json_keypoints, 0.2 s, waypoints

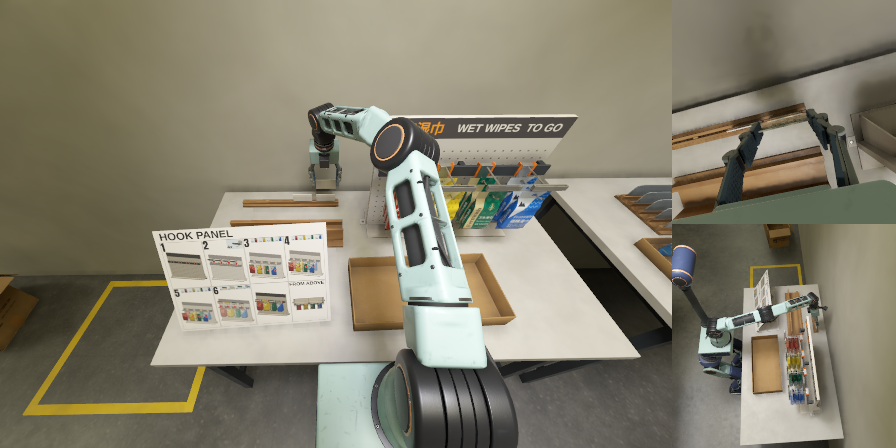R 739 161 126, 22 1 -98, 0 -100 -1, 77. Base. Camera -2 134 715, 66 -1 -75, -2 -100 0
{"arm": {"points": [712.0, 159.7, 243.5, 738.5, 209.1, 126.8, 738.6, 112.0, 126.1]}, "base": [0.0, 0.0, 0.000]}

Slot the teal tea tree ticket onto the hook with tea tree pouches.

{"arm": {"points": [709.9, 158.5, 261.6, 737.9, 206.7, 145.1, 735.1, 111.5, 144.0]}, "base": [0.0, 0.3, 0.000]}
